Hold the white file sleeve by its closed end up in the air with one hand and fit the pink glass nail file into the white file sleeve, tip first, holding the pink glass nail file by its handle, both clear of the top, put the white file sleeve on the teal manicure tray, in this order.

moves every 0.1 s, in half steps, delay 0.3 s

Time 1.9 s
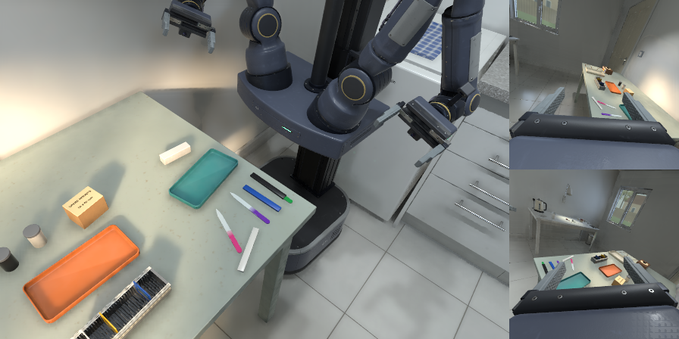C548 R464612458510509401410458487110e499548548 L581624383421507439439477576110e599548429

hold
L497502495501500497500
L491504486502500495500
L484512470505500491500
L475518452508498485500
L464526433512498479500
L455532422515498475500
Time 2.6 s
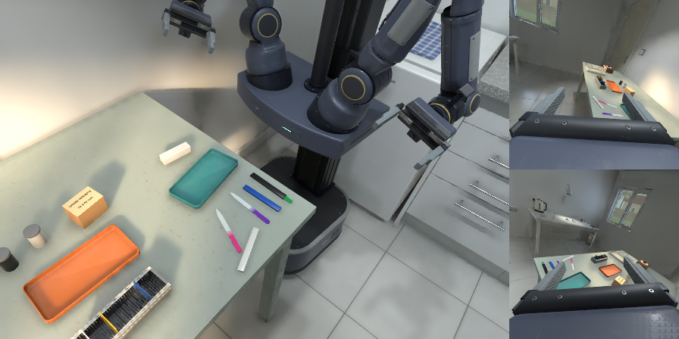C548 R464612458510509401410458487110e499548548 L580625381421510439439478576110e598548430

R501498502 L447538415518496472500
L442538419517494470485
L436540429519492469500
L428542436520490468470
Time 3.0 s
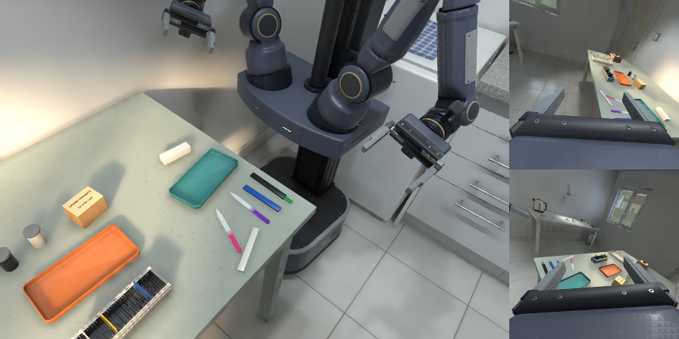C548 R464612458510509401410458487110e499548548 L572631367424526441435480574110e596547433

L424542452520486468500
L418540466520484471500
L437530483514486478500
L467514496507492488500
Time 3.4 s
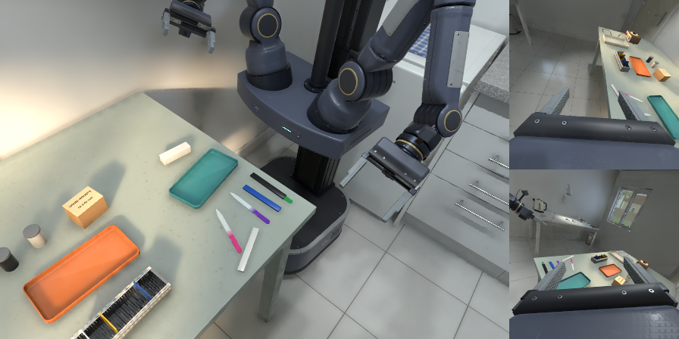C548 R464611458510509401410458487110e499548548 L557640352435550442428486568086e598547432

L495502503
hold
hold
hold
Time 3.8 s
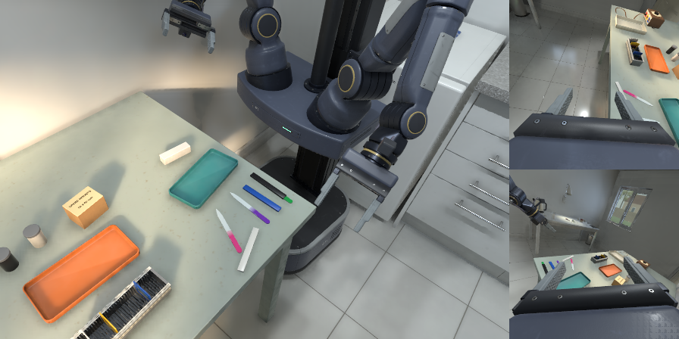C548 R464612458510509401410458487110e499548548 L547645349447562442421490561080e600548428

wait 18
L495502503502500499484e482498500
L463514506509492491500e431488495
L425528515516484482469
L396540527521476475500
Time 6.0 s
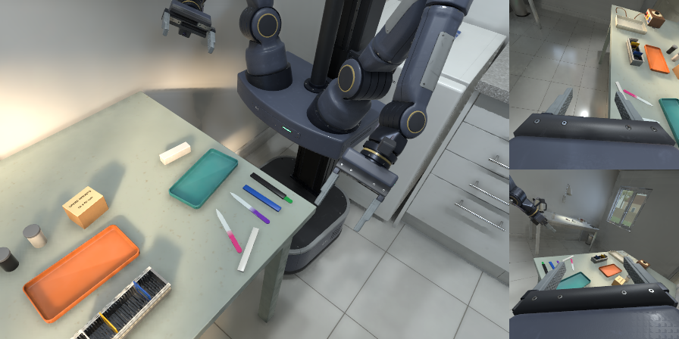C548 R464611458510509401410458487110e499548548 L547645349447562442421490561080e600548428

L367544540523468465472
L348540549522464457500
L333536558520460453500
L331536564515458451500
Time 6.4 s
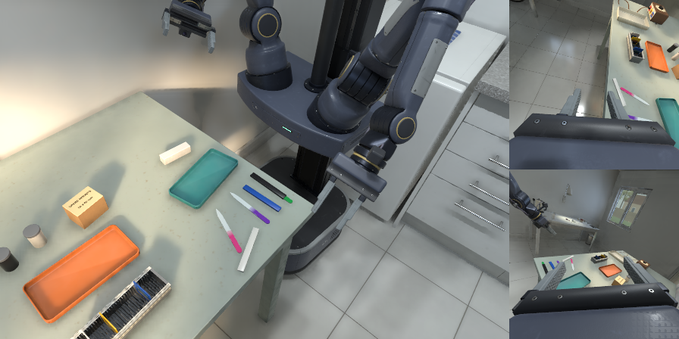C548 R464611458510509401410458487110e499548548 L540652351449569448419483557035e594549422

L338540565510460456500
L366550558504466467500
R499500503 L418560543503480483500
L480556514
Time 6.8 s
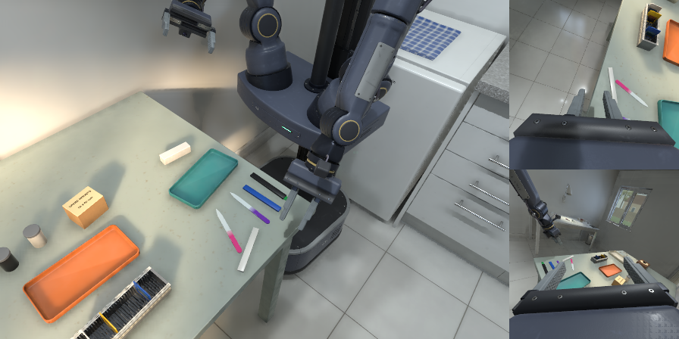C548 R464611458510509401410458487110e499548548 L520663358474584453408494540034e561550423

L495536504
L499518503
hold
hold
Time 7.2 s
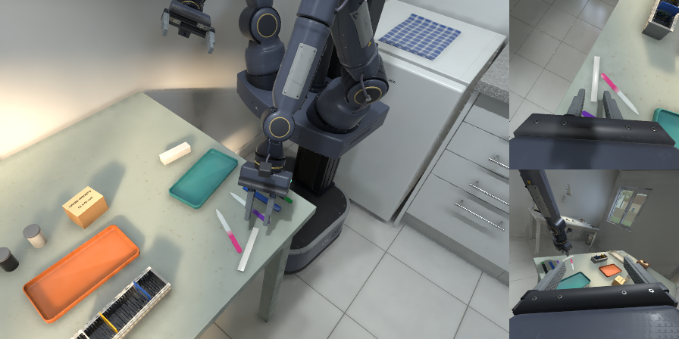C548 R464612458510509401410458487110e499548548 L509673364485586452405501531034e541556429

hold
hold
hold
L503498501
L503496501
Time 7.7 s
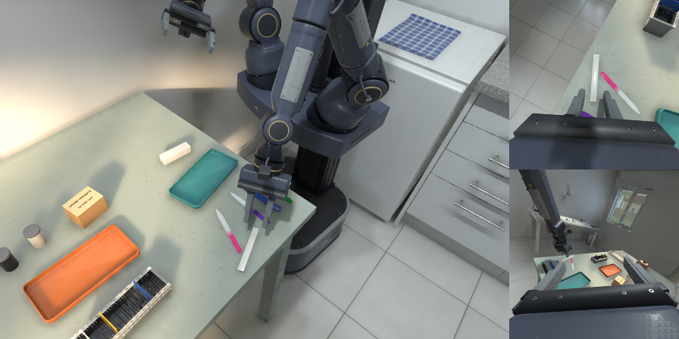C548 R464612458510509401410458487110e499548548 L509674364484586452405500532034e538557429

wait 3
L503506501
L503514501
L503526501
L502534499502500499496
